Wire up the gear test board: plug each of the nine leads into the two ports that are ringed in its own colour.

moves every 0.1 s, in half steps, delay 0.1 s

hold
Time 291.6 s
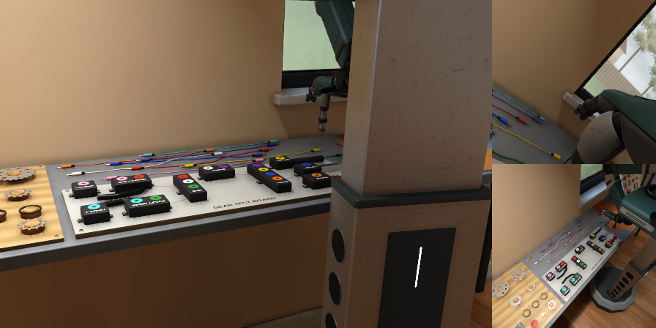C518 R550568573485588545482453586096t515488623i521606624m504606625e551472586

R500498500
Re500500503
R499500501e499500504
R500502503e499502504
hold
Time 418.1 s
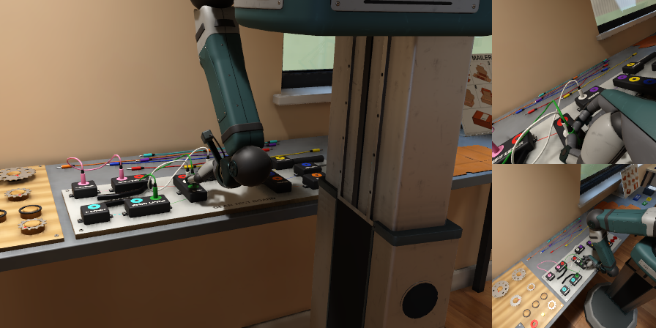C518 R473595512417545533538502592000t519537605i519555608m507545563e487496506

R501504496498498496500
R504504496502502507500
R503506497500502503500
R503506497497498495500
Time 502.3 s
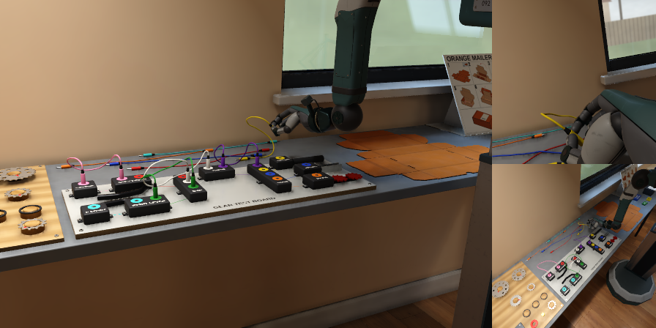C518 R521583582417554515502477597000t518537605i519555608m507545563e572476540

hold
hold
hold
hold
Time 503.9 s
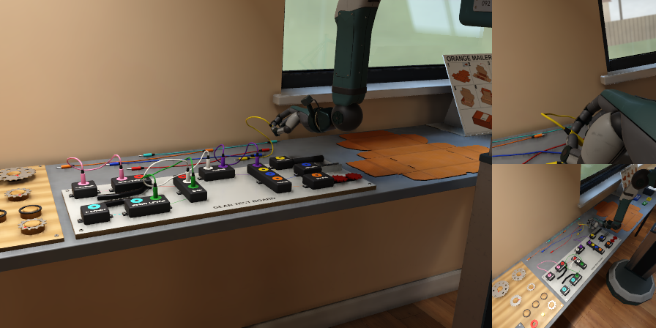C518 R521583582417554515502477597000t518537605i519555608m507545563e572476540

hold
hold
hold
hold
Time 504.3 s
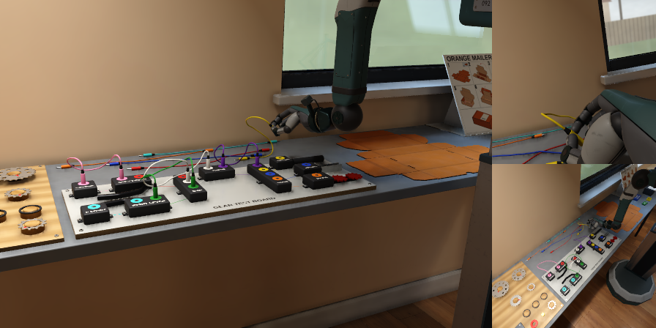C518 R521583582417554515502477597000t518537605i519555608m507545563e572476540

hold
hold
hold
hold
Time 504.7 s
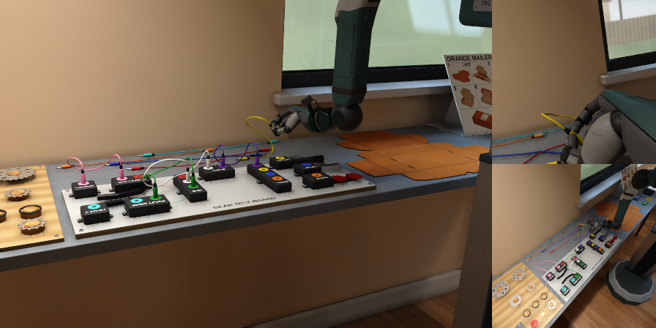C518 R521583582417554515502477597000t518537605i519555608m507545563e572476540

hold
hold
hold
hold
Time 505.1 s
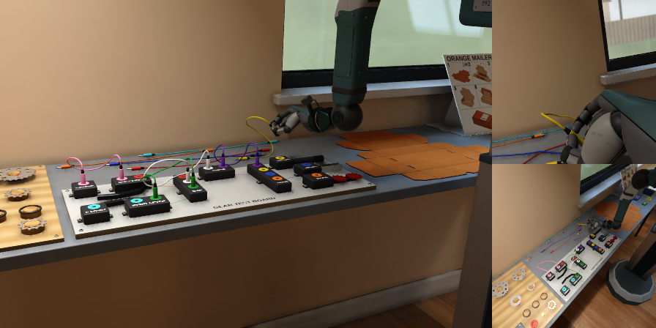C518 R521583582417554515502477597000t518537605i519555608m507545563e572476540

hold
hold
R502504486494502510500
R504508471487504521500
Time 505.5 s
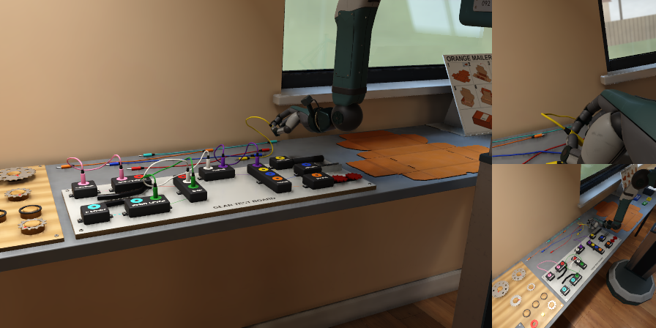C518 R521584581416552514503479598000t518537605i519555608m507545563e572477540

R506512460482504529500
R506514457481504534500
R506516457481504534500
R505518461482502529500
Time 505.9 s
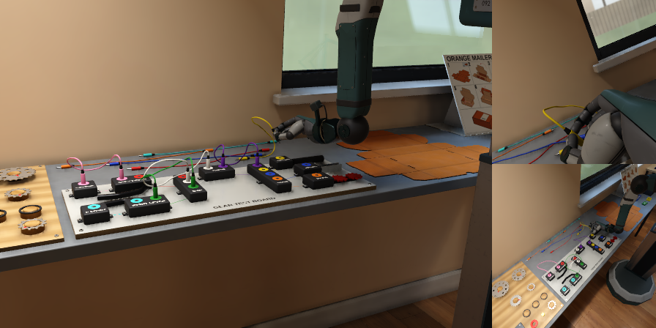C518 R522585573408536512509492599000t518537605i519555608m507545563e571482538

R503524473488502519500
R501528487495500509500
R500520494497500503500
hold
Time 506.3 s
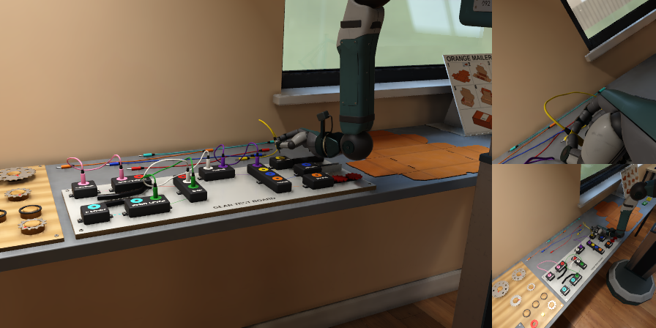C518 R522590568404526510510501599000t518537605i519555608m507545563e571491534

hold
hold
R501506501
R501512501503500500500
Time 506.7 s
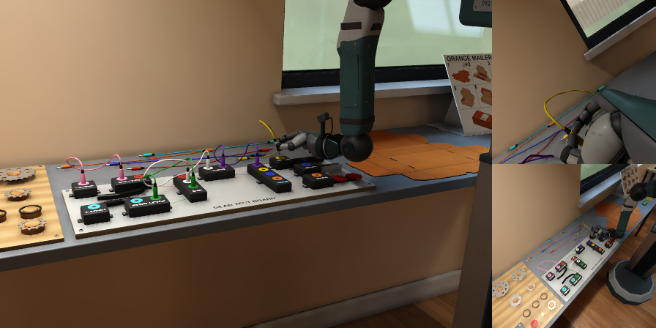C518 R522591568404526510511501599000t518537605i519555608m507545563e571492534

R503512500
R503508500
R501506501
R501506499
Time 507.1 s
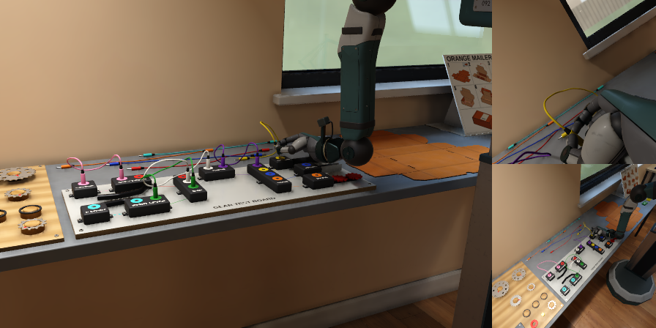C518 R522593569404526510511499599000t518537605i519555608m507545563e572494533

R504504498t503516491i504483487
R505502497
R506502500
R504502504499502499500
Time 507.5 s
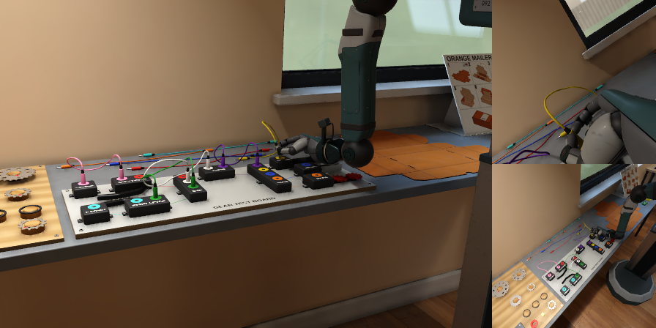C518 R523593568404526511511499599000t519537605i519555608m507545563e572495533

R509502502
R513502498
R512504495500500494500
R514504493498500487500
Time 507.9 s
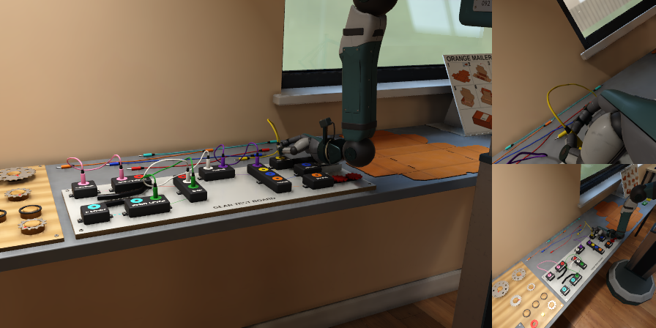C518 R524593569404527511511500599000t520537606i519555608m507545563e572494534

R511504494497498482500
R509506492499498480500
R505506494497496476500
R500504497497494473500
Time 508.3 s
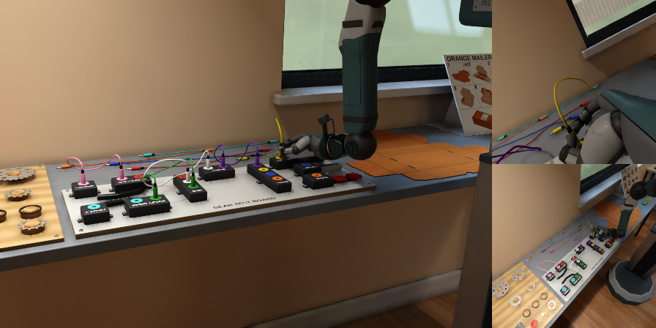C518 R526595568409540509509499600000t519537606i519555608m507545563e571489536

R503502497498498487500t501517490i504482485
R508504497499502504500
R505504497499502501500
R503502497499498492500
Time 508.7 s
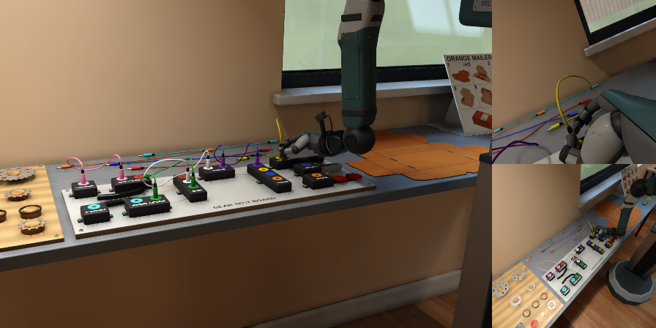C518 R525595568410543508509500600000t519537606i519555608m507545563e571487536

hold
R504502498498500496500
hold
hold
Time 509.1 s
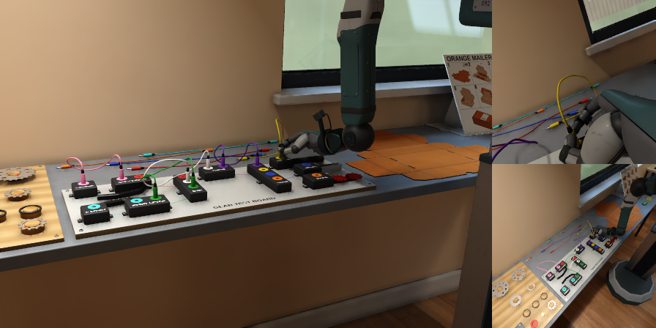C518 R525595568412546507508500600000t519537606i519555608m507545563e570485536

R501502499504490471500t500513493i503486490
R499500499506478442500t500505498i501495497
R499490499507468426500t500499500i500501500
R497482500505460425500t500497500i500503500
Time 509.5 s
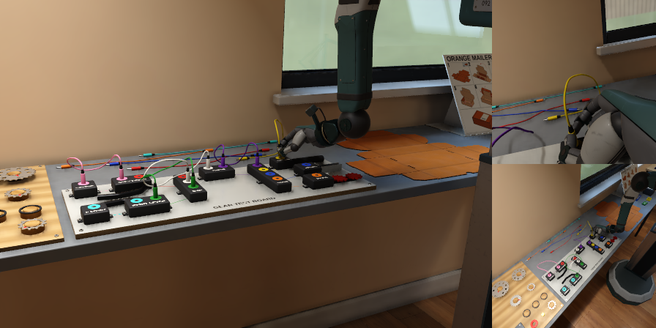C518 R526595568431573499493496600000t520536607i519556609m507545563e569473538

R495478503503462439500t500495501i500504500
R493478502502470456500
R497486500500482476500t500498500i500504500m500500501
Rt498506499i500494499m499499512
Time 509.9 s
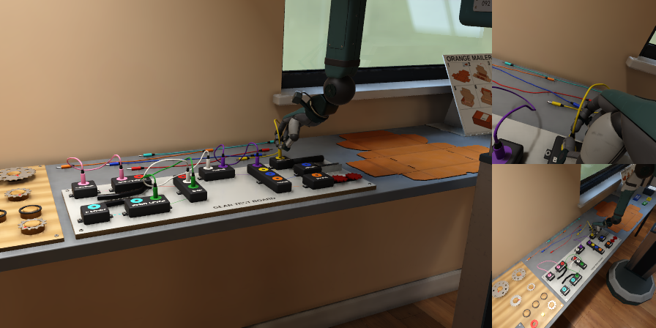C518 R526592568460591488471500596006t520531607i519560609m507545563e568459538

Rt498506499i500494499
hold
Ri501495500m500500503
Rt500501498i500496498
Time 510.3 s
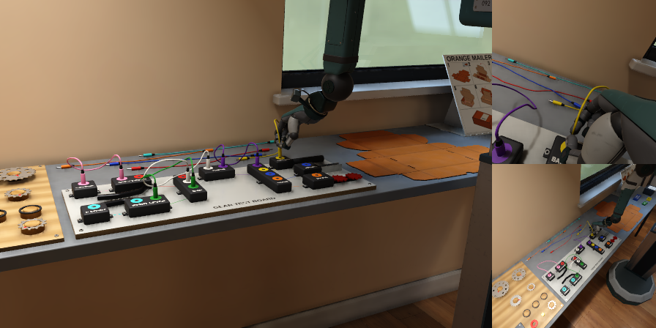C518 R526592568461591488471500596000t518536607i519555608m506543574e568459538

Rm500500498
Rt501504497i501494496m500500497
R503504500t501505498m500500497
R504506501i501494497m500500497
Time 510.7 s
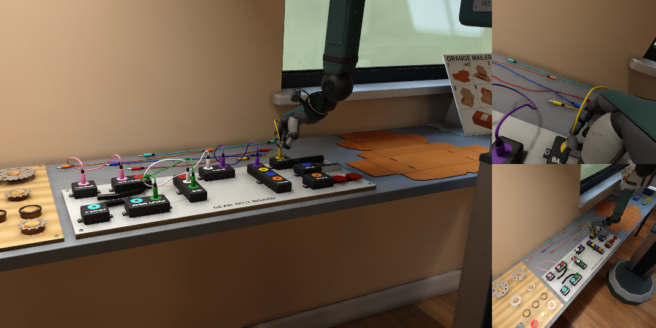C518 R526593568461591488471500596000t518535606i519554608m506543572e568459538

R504512501t500507497m500500497
R503516500t500507497i501493496m500500497
R503520497t500508497m500500497
R503522497
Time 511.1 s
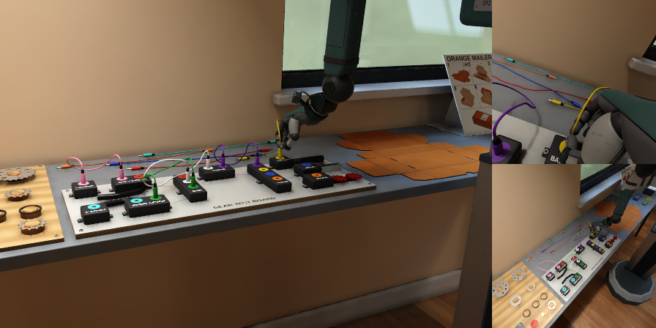C518 R527594568461591489471500596000t518535606i519554608m506543568e568460538

R501522499i501492496
R501526496499500499500
R503526497t499506499i501494498m500500501
R503524497t499503500i501496499m500500502
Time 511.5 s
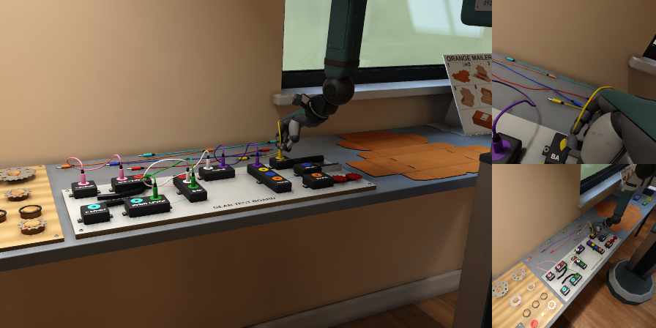C518 R527594568460591489471499596000t519535604i519554607m506543567e568461538

R501516499
R499510499m500500502
R499506499t499502501i500498500m500500502
R500504500t499499502i499503501m500500502
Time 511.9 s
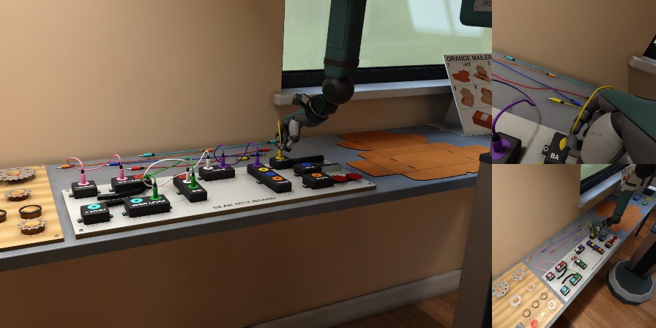C518 R527594568461591488471500596000t519536605i519554607m506543569e568461538

R511502502500502500500t499497502i499507501m500501503
R523498507500506500500i499507501m500500502
R520496507m500500502
Rm500500502
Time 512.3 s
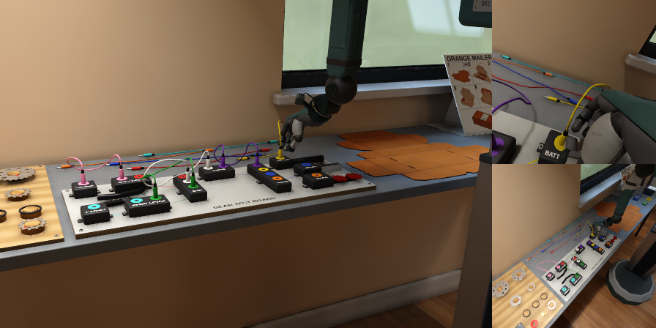C518 R530594569461591489473500596004t518533607i518561608m506544572e570460540

hold
hold
hold
R509478502500502500500t500498500i500501500
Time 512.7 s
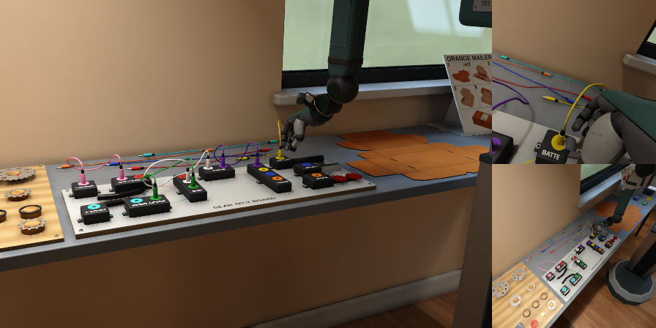C518 R530594569461591489473500596005t518533607i518562608m506544574e570460540

R510454506
R500434518501500499500
R483428531501498496500
R461436553504490490500
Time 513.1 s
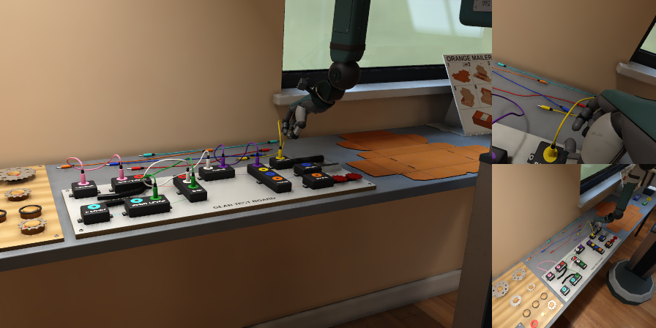C518 R530582573462592490474500596007t518531607i518562608m506544574e572448540

R441456573506484484500
R431494581506480481500
R434528578506480481500
R453562557505484486500
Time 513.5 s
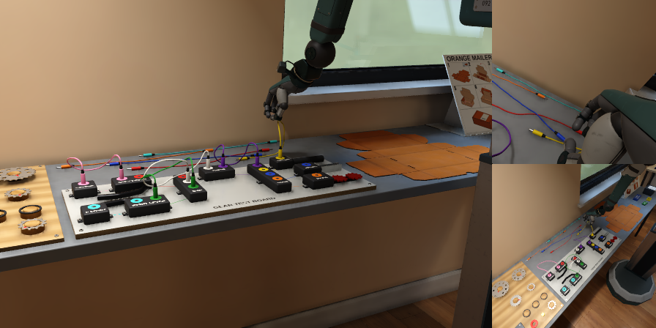C518 R517579588475596489461500592007t518531607i518562608m506544574e571451540

R473582537
R488584519501498499500
R494578510
R496564507
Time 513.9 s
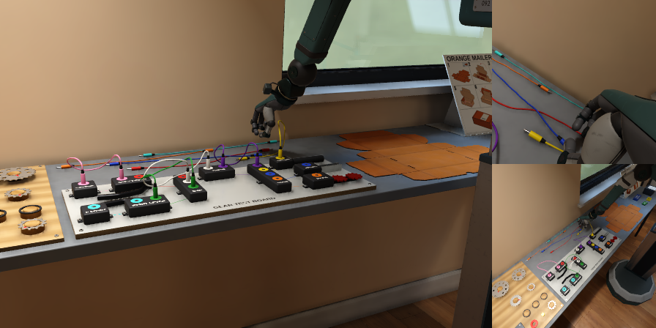C518 R513596594479597489458501591007t518531607i518562608m506544574e571470541

R499550504
R500528503
hold
hold
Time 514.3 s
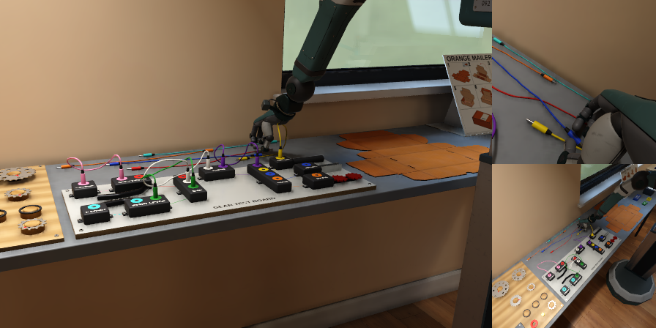C518 R513603595479597489458501591007t518531607i518562608m506544574e572478540

hold
R478506489500494500500
R458512479501490501500
R454518473501492501500
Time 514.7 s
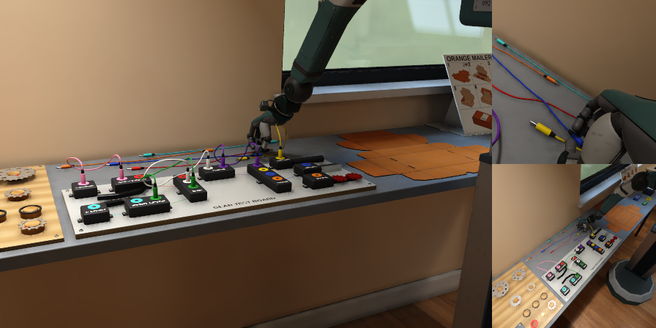C518 R509604592479597489455500589007t518531607i518562608m506544574e571481538

R462522477500494500500
R477526487500496500500
R491524495t499505500i500495500
R499514499
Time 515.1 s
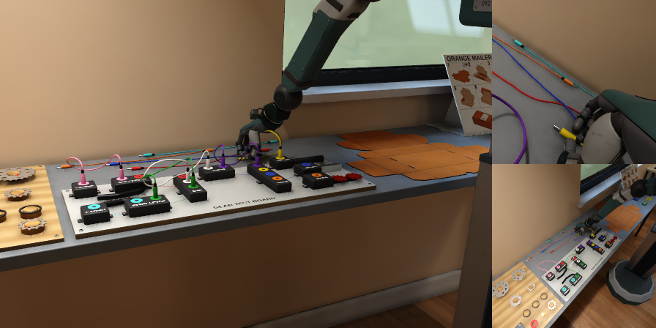C518 R503608590479597489452500588007t518531607i518562608m506544574e570487535

Rt500505500i501494500
R501504499i501494500
Ri501494500
Rt500500499i500497498
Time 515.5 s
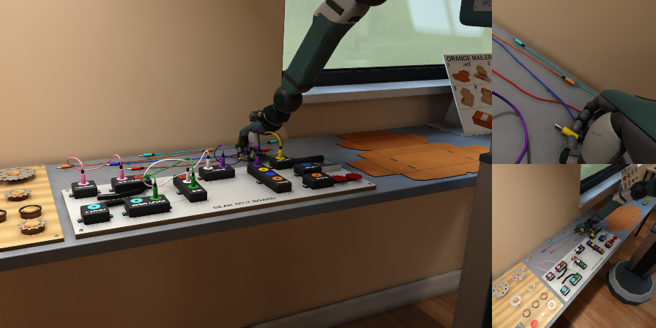C518 R503609590479597489452499588000t518536607i519556609m506544574e570489534

Rt501506496i502492495m500500498
Rt501512493i502487492m500500497
Rt501513493i502487492m500500497
R501496499m500500497
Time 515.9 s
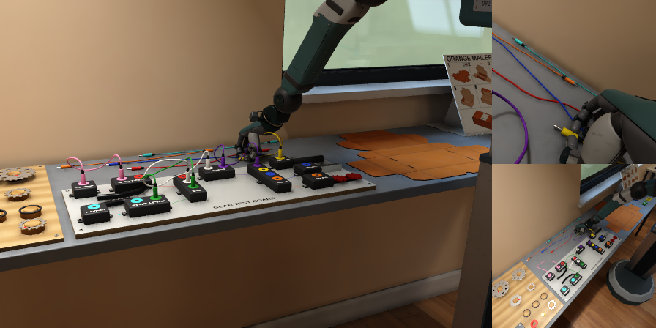C518 R503609590479597489452499588000t518536606i520554608m506544571e570489534

R501490499i501487492m500500497
R500482500t501511494i501489493m500500497
R500474500t501507497i500492496m500500497
R501458496501498499500t501506498i500494497m500500497
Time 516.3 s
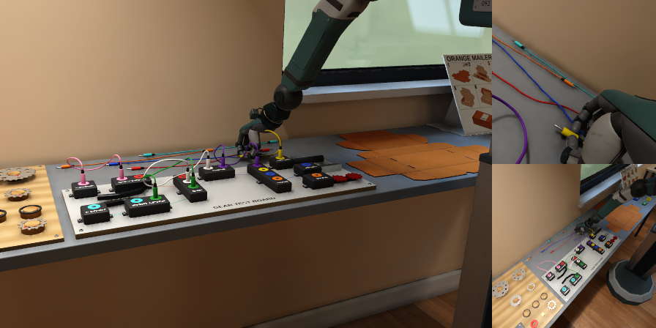C518 R503606589479597489452500588000t517536606i520554608m506544568e570487535

R501440493504494498500t501506497m500500497
R502416483507490498500m500500497
R504402474511484496500t501508496i502492495m500500497
R506396463521472492500t501509495i502491494m500501498
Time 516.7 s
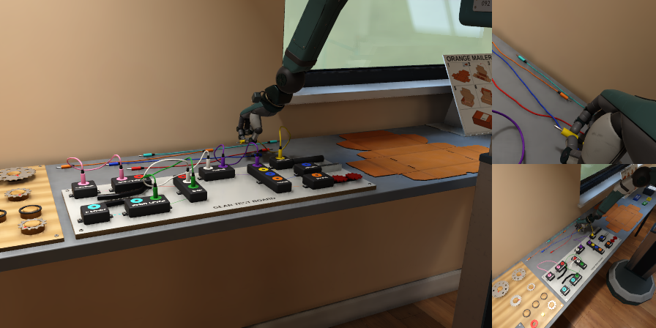C518 R504590586481598493446495584000t517536606i519554608m506544564e566465536

R508402451529460488500t501510495i502490494
R509426444536454486500t502512494i502489493
R508452443542452486500t502513493i502488492
R508472446543452485500i503487492
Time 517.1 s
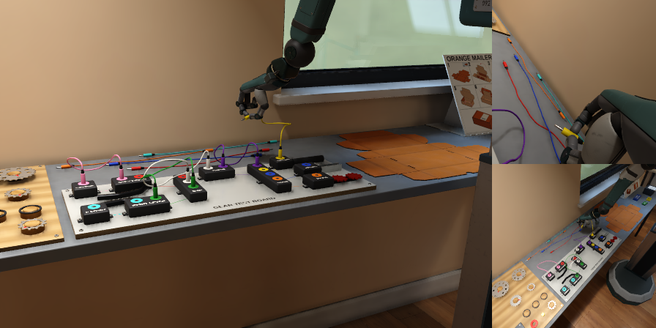C518 R507574577488598514422482561000t517536606i519554608m506545563e565446532

R508482446544454486500
R509490447544456486500
R509496447546456484500
R509500447547456486500t501512494i502489493
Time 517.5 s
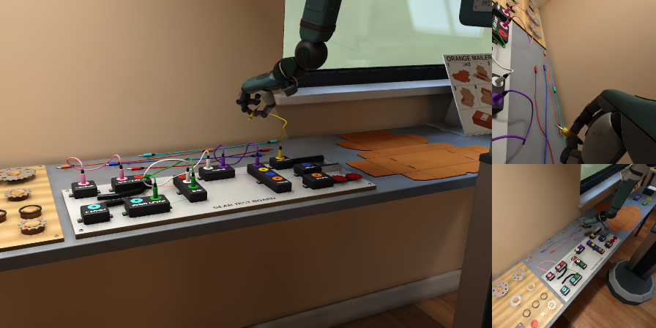C518 R509570567489590542406477525000t518536606i519554608m506545563e562443527

R512504447549458487500t501507496i502492495m500500499
R514508448550460488500t501506497i501494496
R514514448552462487500
R512526447552462487500
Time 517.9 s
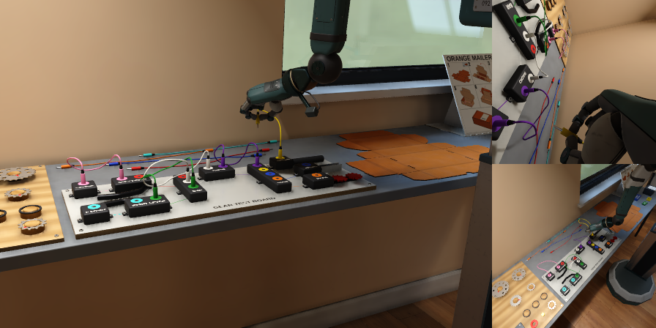C518 R511571557480571568402484488000t518536606i519554608m506545562e558448523

R514540448550466488500
R513562455539474492500
R508576467524484494500
R506572478513490498500
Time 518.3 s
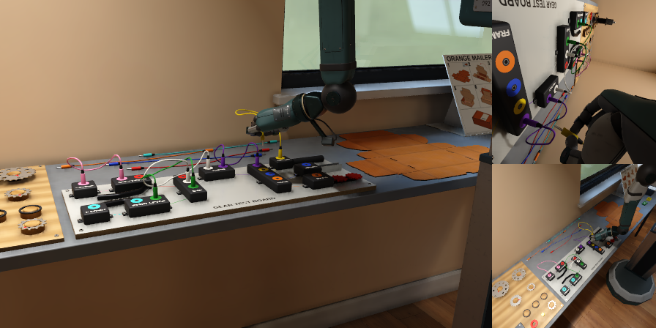C518 R513582549470552580406497467000t518536606i519554608m506545562e554464519

R505556486
R502532491m500500501
hold
hold
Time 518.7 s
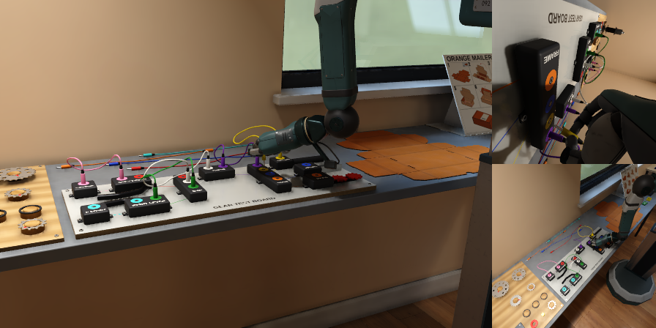C518 R514590547468550581406497465000t518536606i519554608m506545563e554472518

hold
hold
hold
hold
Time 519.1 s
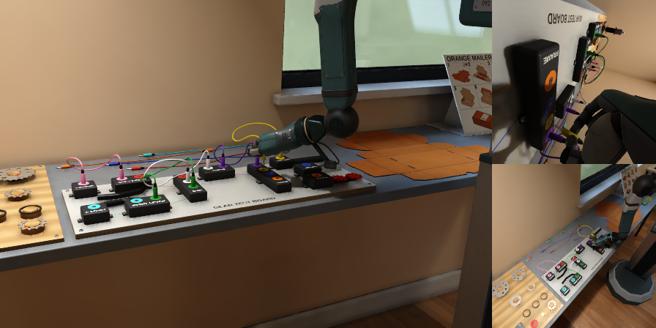C518 R514590547468550581406497465000t518536606i519554608m506545563e554472518

hold
hold
hold
R500506497
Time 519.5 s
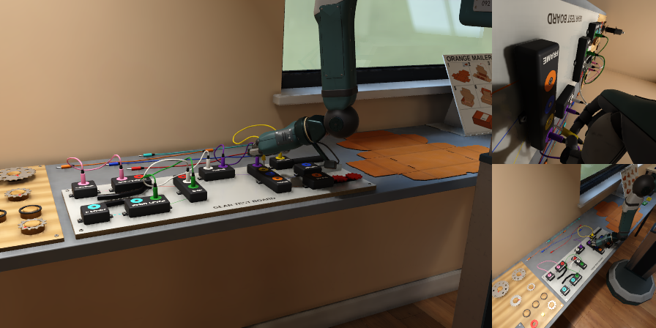C518 R514590547468550581406497465000t518536606i519554608m506545563e554472518

R500512494500498500500
R498512496
R499508499
R500506500
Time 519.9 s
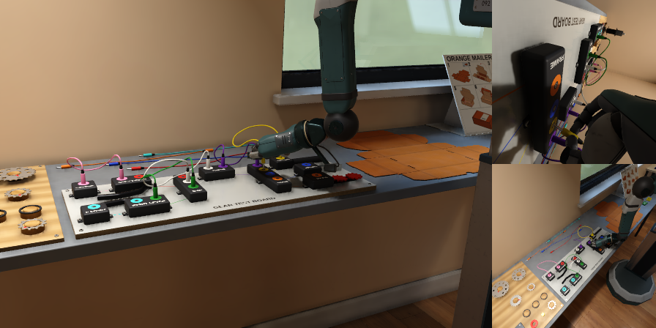C518 R513592546468550581407498464000t518536606i519554608m506545563e554474517

R501506499
R501504496
R504504493
R505504491500498500500
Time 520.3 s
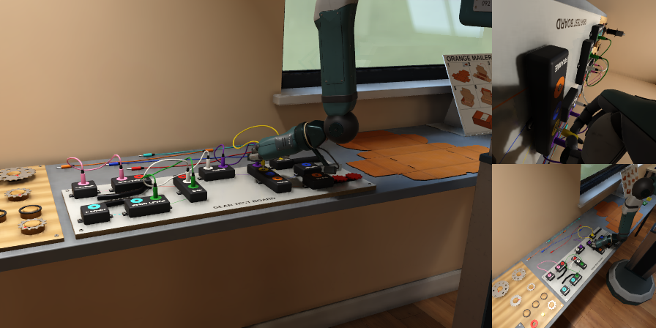C518 R514593546468550580407497464000t518536606i519554608m506545563e554475517

R504504490
R504504493t501508496i502492495
R504506496497500497500t501510495i502490494
R504506498490504496500t501511494i502489493
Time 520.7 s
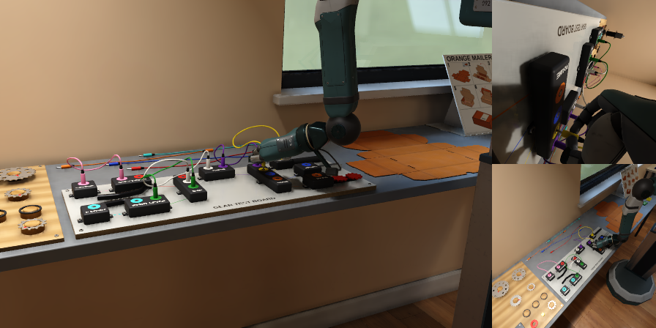C518 R514593544467550580407497463000t517536606i519554608m506545563e554476516

R504504498481506494500t502512493i502487492
R503502503475510492500t502513492i501486490
R500502506474512490500
R500502503488506495500t503512494i503488492
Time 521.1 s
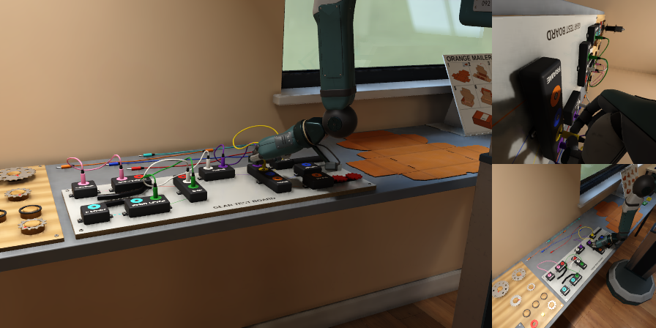C518 R515594544474562574405497469000t517536606i519555609m506545563e553472517

R501504496504496501500t503513493i503487491
R500504497504498501500i503486490
R500502500494502498500
hold
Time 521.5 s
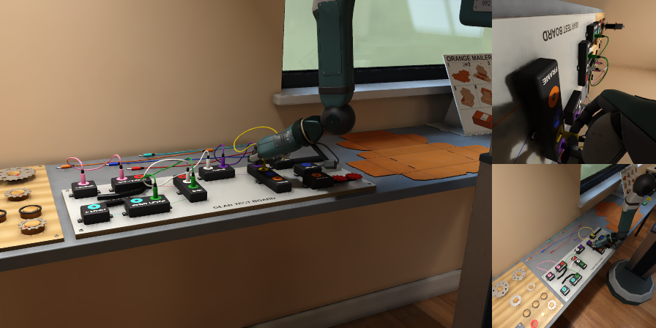C518 R514595544476564573405497470000t517536606i519555609m506545563e553470517

hold
hold
R500502500
hold
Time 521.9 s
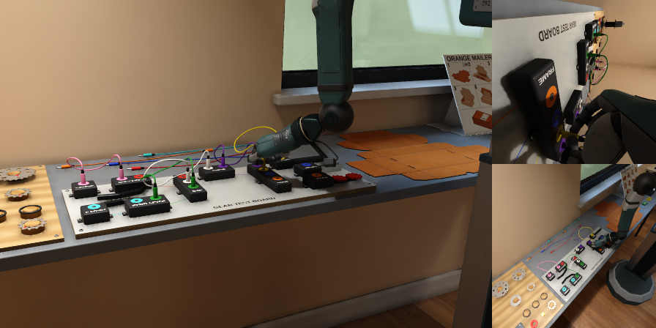C518 R514595544476565572404498471000t517536606i519555609m506545563e553470517

hold
R501502501496502499500
R500502503479512497500t501506497i501493496
R499502504459524495500t500499500i500501500
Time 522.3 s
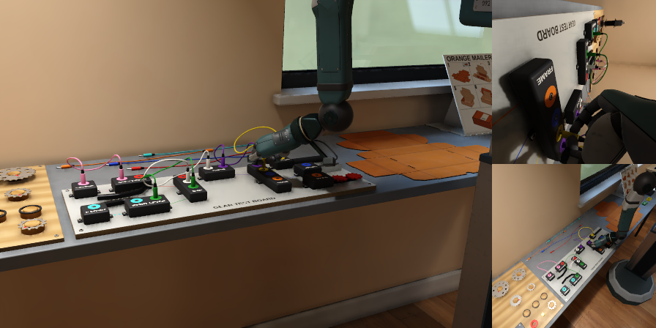C518 R514595544478567571404497472000t517536606i519555609m506545563e553469518

R499494507447536493500t500497500i500502500
R499484507444540491500t500495500i500504500
R498480506454536492500t500495501i500504500
R499482504466528494500t500498500
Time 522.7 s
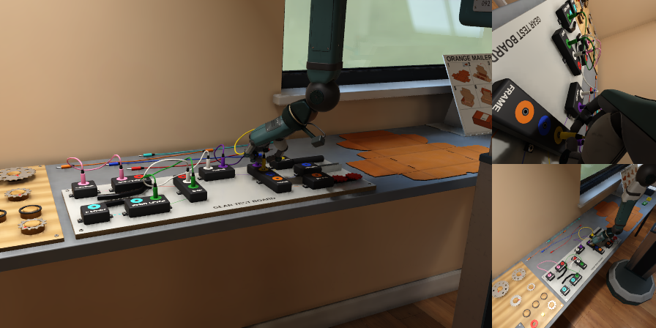C518 R515593545499591542400498502005t517532606i519558609m506545563e555457520

R499488501481516497500t500501500i499504499m500499504
Rt501505500i500494499m500499511
R500500500i500494499
Rt501504500
